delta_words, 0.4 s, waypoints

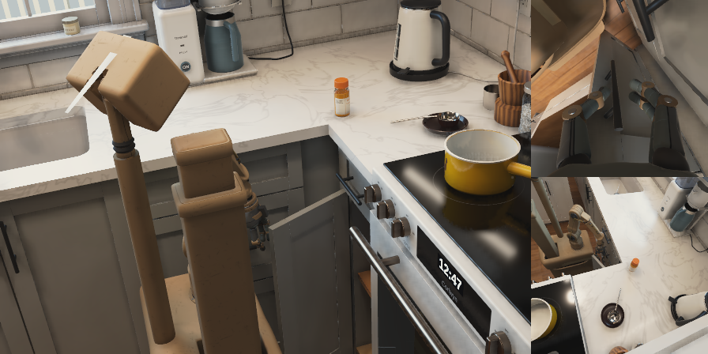R -102 1109 1585, 24 97 2, 25 -9 96, 24, tips 0 -19 123, 10 19 123, -10 19 123. Camera 1745, -4 50 87, 100 9 0

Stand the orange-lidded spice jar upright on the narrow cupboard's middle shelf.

R left 8 up 28 away 14 tipaway 1 ccw 27 tipright 6 close 1t500500500i500500500m500500500
